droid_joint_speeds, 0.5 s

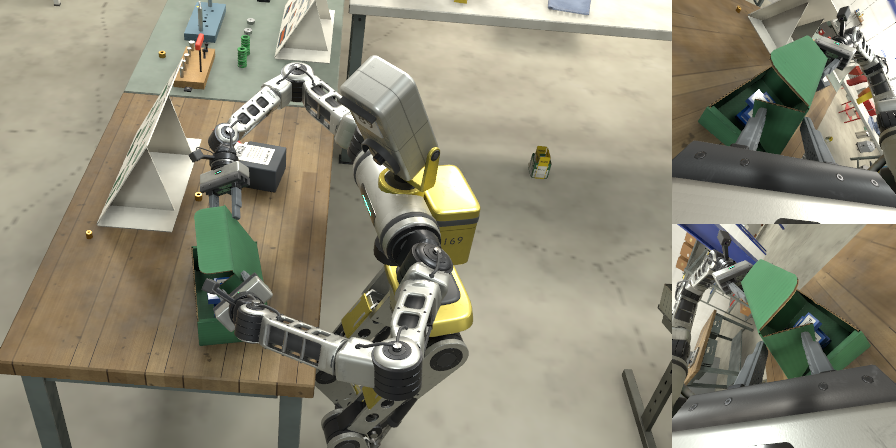R joints 103 68 -107 114 -28 42 -34, 411 -112 1028, 8 90 -42, 78 -32 -53, 48. L joints 109 65 -114 111 -22 44 -41, 417 113 1028, 5 -90 -42, -80 -29 53, 48. Torso joints 370. Base. Camera 547 1280 2199, -21 -73 -65, -97 22 7

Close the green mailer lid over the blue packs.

[-0.20, -0.49, -0.06, -0.76, 0.31, 0.67, 0.30, 0.57, -0.24, -0.53, -0.05, -0.79, 0.28, 0.70, 0.36, 0.56, 0.000, 0.000, 0.000, 0.000]
